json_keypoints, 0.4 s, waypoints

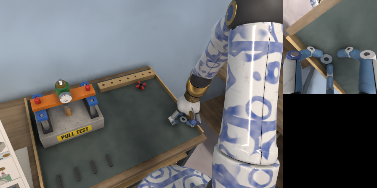R 386 -206 793, -1 1 -100, 86 50 0, 42, tips 0 -29 133, 25 15 132, -25 14 133. Base. Camera 77 240 1453, 56 -40 -73, -47 -88 11
{"arm": {"points": [387.2, -206.7, 913.1, 359.6, -221.7, 793.2, 413.0, -190.5, 792.9], "thumb": [0.0, -28.6, 132.9], "index": [25.4, 14.7, 132.4], "middle": [-25.0, 14.4, 132.6]}, "base": [0.0, 0.0, 0.000]}

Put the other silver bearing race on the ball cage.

{"arm": {"points": [387.2, -206.7, 910.7, 360.8, -221.3, 790.8, 412.2, -191.2, 790.7], "thumb": [0.0, -26.2, 132.6], "index": [23.3, 13.6, 132.3], "middle": [-23.7, 13.4, 133.3]}, "base": [-0.1, 0.0, 0.000]}
